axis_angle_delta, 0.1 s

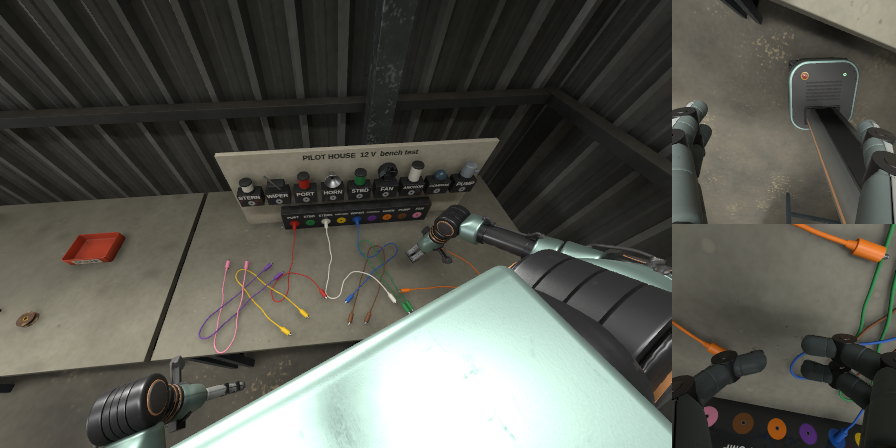R 340 -473 87, 13 0 -99, -2 100 0, 27, tips 0 -22 129, 12 21 131, -12 21 131. L 232 247 132, 0 -1 -100, -9 -100 1, 126, tips 0 75 145, 12 -74 147, -12 -74 147. Base. Head -26 53. Camera 117 -34 799, 54 -26 -80, -44 -90 0

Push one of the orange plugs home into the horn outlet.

right position: 1.0 -2.6 0.0; rotation: 0.00 0.00 1.00 17.0; gripper: 2.7; thumb: 0.0 -0.1 0.0; index: 0.0 0.0 0.0; middle: 0.0 0.0 0.0
left position: 0.0 0.0 0.0
base: 0.0 0.0 0.0
